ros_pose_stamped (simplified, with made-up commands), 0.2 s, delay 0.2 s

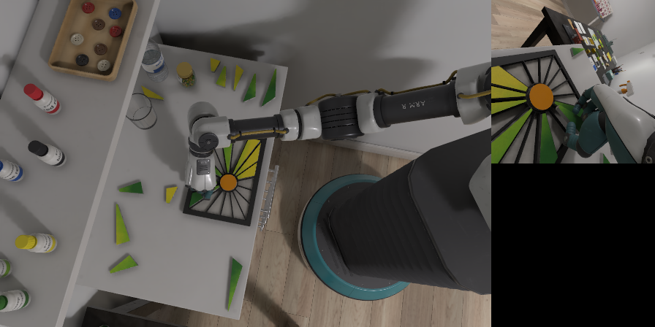R 582 -301 30, 27 -2 -96, 20 98 4, 8, tips 18 30 107, 18 62 109, 7 45 63, -10 42 56, -22 42 51. Base. Camera 529 -74 1038, -8 -23 -97, -94 33 -1
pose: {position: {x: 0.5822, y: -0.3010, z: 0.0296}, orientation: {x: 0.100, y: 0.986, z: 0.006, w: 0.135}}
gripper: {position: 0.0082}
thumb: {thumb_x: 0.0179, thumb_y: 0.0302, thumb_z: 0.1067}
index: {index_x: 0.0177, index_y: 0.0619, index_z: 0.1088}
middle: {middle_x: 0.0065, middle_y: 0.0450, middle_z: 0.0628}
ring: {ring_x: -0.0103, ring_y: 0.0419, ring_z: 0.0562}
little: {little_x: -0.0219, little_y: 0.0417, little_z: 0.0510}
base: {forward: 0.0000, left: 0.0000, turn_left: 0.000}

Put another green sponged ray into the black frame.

pose: {position: {x: 0.5821, y: -0.3007, z: 0.0196}, orientation: {x: 0.098, y: 0.986, z: 0.004, w: 0.134}}
gripper: {position: 0.0000}
thumb: {thumb_x: 0.0176, thumb_y: 0.0349, thumb_z: 0.1034}
index: {index_x: 0.0192, index_y: 0.0538, index_z: 0.1049}
middle: {middle_x: 0.0065, middle_y: 0.0450, middle_z: 0.0627}
ring: {ring_x: -0.0104, ring_y: 0.0418, ring_z: 0.0565}
little: {little_x: -0.0215, little_y: 0.0417, little_z: 0.0508}
base: {forward: 0.0000, left: -0.0001, turn_left: 0.000}
